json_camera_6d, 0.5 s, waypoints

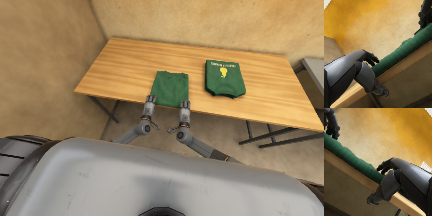R 143 2 774, 11 -36 92, 10 -92 -38, 84, tips 17 -3 123, 28 97 125, 6 97 124, -17 97 121. L -63 -34 794, 11 -36 93, -10 92 37, 84, tips 16 3 123, 28 -97 125, 6 -97 125, -17 -97 121. Base. Head 9 62. Camera 691, 0 -47 -88
{"right": {"position": [0.143, 0.002, 0.774], "rotation": [-0.988, -0.139, 0.068, 0.104, -0.921, -0.376], "gripper": 0.084, "thumb": [0.017, -0.003, 0.123], "index": [0.028, 0.097, 0.125], "middle": [0.006, 0.097, 0.124], "ring": [-0.017, 0.097, 0.121]}, "left": {"position": [-0.063, -0.034, 0.794], "rotation": [0.989, 0.136, -0.060, -0.105, 0.923, 0.369], "gripper": 0.084, "thumb": [0.016, 0.003, 0.123], "index": [0.028, -0.097, 0.125], "middle": [0.006, -0.097, 0.125], "ring": [-0.017, -0.097, 0.121]}, "base": [0.000, 0.000, 0.000], "head": [0.156, 1.083]}

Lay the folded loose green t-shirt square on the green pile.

{"right": {"position": [0.144, 0.009, 0.800], "rotation": [-0.988, -0.136, 0.068, 0.084, -0.861, -0.502], "gripper": 0.084, "thumb": [0.017, -0.003, 0.123], "index": [0.028, 0.096, 0.125], "middle": [0.006, 0.097, 0.124], "ring": [-0.017, 0.097, 0.121]}, "left": {"position": [-0.062, -0.028, 0.816], "rotation": [0.988, 0.141, -0.065, -0.091, 0.863, 0.496], "gripper": 0.083, "thumb": [0.017, 0.003, 0.123], "index": [0.028, -0.097, 0.125], "middle": [0.006, -0.097, 0.125], "ring": [-0.017, -0.097, 0.121]}, "base": [0.000, 0.000, 0.000], "head": [0.156, 1.082]}
